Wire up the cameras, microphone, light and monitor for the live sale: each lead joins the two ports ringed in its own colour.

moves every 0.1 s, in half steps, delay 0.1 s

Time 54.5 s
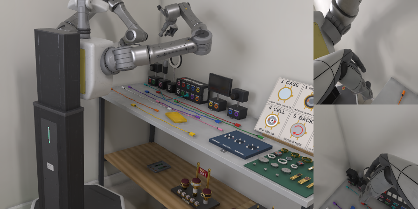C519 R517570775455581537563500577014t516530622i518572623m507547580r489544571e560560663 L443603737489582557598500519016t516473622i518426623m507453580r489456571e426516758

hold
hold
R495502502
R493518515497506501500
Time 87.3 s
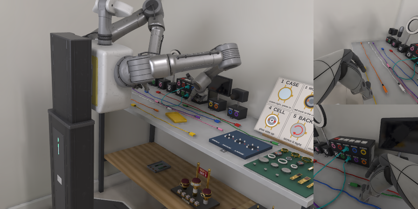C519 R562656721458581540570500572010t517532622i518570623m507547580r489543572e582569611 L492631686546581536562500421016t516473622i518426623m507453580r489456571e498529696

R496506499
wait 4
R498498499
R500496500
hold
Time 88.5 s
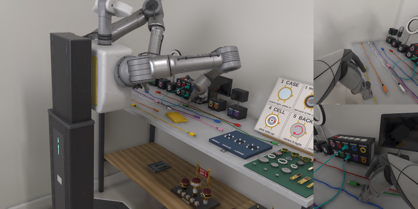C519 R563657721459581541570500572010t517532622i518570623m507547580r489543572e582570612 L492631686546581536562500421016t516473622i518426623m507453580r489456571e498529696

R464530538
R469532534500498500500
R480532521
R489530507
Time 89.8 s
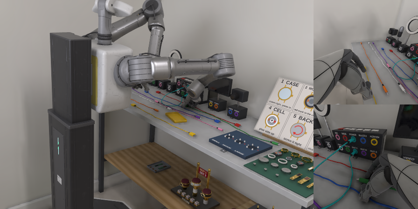C519 R556666729457581540568500573007t517534622i518568624m507547580r489543572e580579621 L492631686546581536562500421016t516473622i518426623m507453580r489456571e498529696

Rt501505500i501495500
Rt501505500i501495500
Rt501504500i500495500
Rt500503499i500496498m500500499r500500499
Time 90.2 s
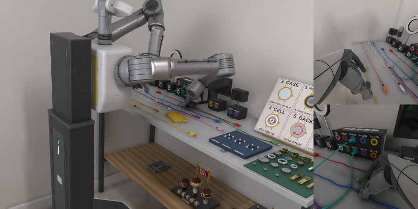C519 R556666729457581540568500573000t518539622i519563624m507547580r489543572e580579621 L492631686546581536562500421016t516473622i518426623m507453580r489456571e498529696

Rt501507497i501493496m500500497r500500497
Rt501511496i502490495m500500496
Rt501511496i502490495r500500497
R496494499t501510496m500500497r500500497
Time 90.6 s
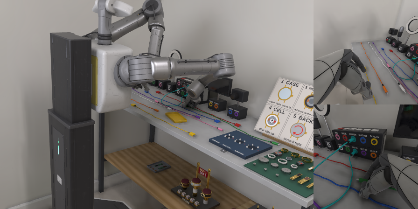C519 R556667729457581540568500573000t518540622i519562623m507547577r489543569e580579621 L492631687546581536562500421016t516473622i518426623m507453580r489456571e498529696

R496486499t501510497m500500497r500500497
R498478499t501508497i501492496m500500497r500500497
R498474499t500505499i500495498m500500497r500501497
R496472499t500504499i500496499m500500497r500501497
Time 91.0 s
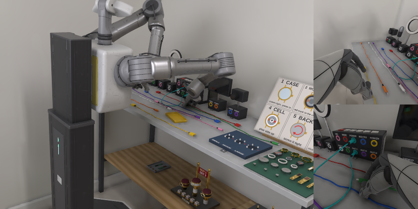C519 R556664729457581540568500573000t518540622i519562623m507547573r489544565e580576620 L492631687546581536562500421016t516473622i518426623m507453580r489456571e498529696

R496472499t500504499m500500497
R498480499i501495498m500501498r500501498
hold
hold
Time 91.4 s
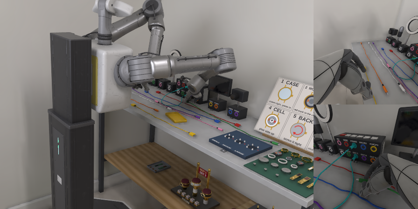C519 R556659729457581540568500573000t518540622i519562624m507548570r489545562e580573620 L492631687546581536562500421016t516473622i518426623m507453580r489456571e498529696

R492470497498506499500t500506498i501493497r500501500
R489440494499514497500t501511496i502488494r500500501
R486416491497520497500t502518492i504483490
R482412490497526497500t503522489i505479486m500500499r500500499
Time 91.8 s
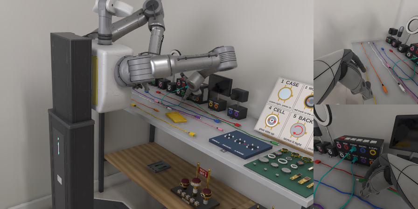C519 R555649728462582542574500567000t518540622i519561623m507548570r489545562e580568617 L492631686546581536562500421016t516473622i518426623m507453580r489456571e498529696

R482428490497532497500t503525487i506476484
R484452490497536497500t503529485i506474482m500501499r500501498e488472517
R487476494496536499500t504532483i507472480m500501499
R487488495496536499500t505535480i508470477
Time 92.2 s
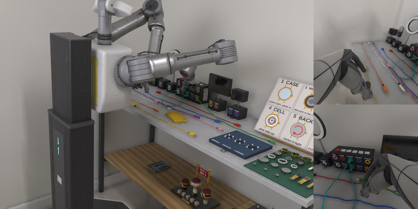C519 R553638726474583549588500547000t518541622i519561623m507549569r489546560e578562619 L492631686546581536562500421016t516473622i518426623m507453580r489456571e498529697

R487494494497538497500t505534479i508469476
R485494493497538497500t505534480
R485494493496538499500t505534480
R485496495496538499500t505534480
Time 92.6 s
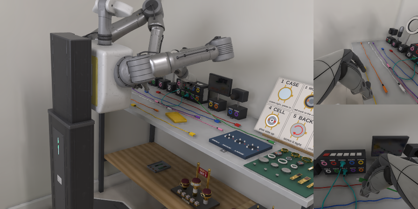C519 R551637725487584552597500525000t518541622i519561623m507549568r489546560e575561627 L492631687546581536562500421016t516473622i518426623m507453580r489456571e498529697

R487496495496538499500t505534480
R487496495496538499500t505534480
R487496495496540499500t505534479
R487496495496538499500t505534479
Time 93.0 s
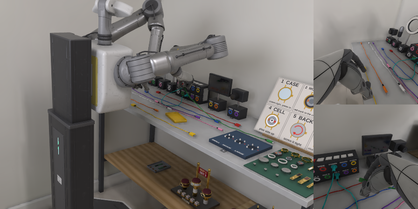C519 R550636724501585552600500497000t518541622i519561623m507549568r489546560e569561637 L492631687546581536562500421016t516473622i518426623m507453580r489456571e498529697

R487496494496538501500t504534479
R487496494496538501500t504534479
R487494495496538501500t504534479
R487494495496538501500t504534479
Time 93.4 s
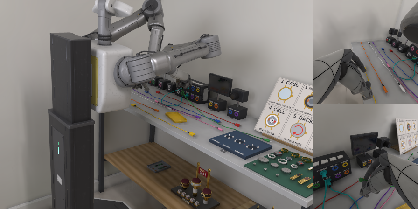C519 R548635722515587547595500470000t518541622i519561623m507549568r489546560e564562645 L492631687546581536562500421016t516473622i518426623m507453580r489456571e498529697

R489494494496538501500t504534479e466498539
R489496494497538501500t504531482i507471479m500500499e462486538
R489494494497538501500t504534479i507469476e461482535
R489494494497538501500t504534479e459482535
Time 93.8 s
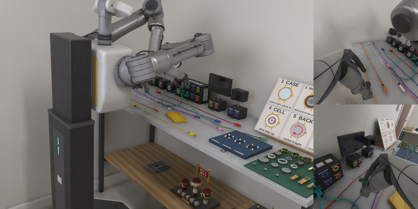C519 R547635721526588540583500445000t518541622i519561623m507549568r489546560e556560653 L492631687546581536562500421016t516473622i518426623m507453580r489456571e498529696

R489494494497536501500t504534479e459484533
R489494496497534501500t504534479i507469476e465492528
R492494497497528501500t504534479e471494522
R495496496497520501500t503530483i506472480r500501499e480496514
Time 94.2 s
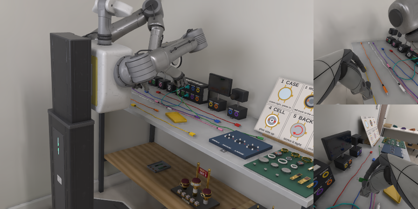C519 R545634720535589530566499425000t518541622i519561623m507549567r489546560e549557659 L492631687546581536562500421016t516473622i518426623m507453580r489456571e498529696

R497498497500510500500t503525487i505476485
R499498497500504500500t502520490i504481489m500501499
Rt501516493i503485492m500500499
Rt501516493
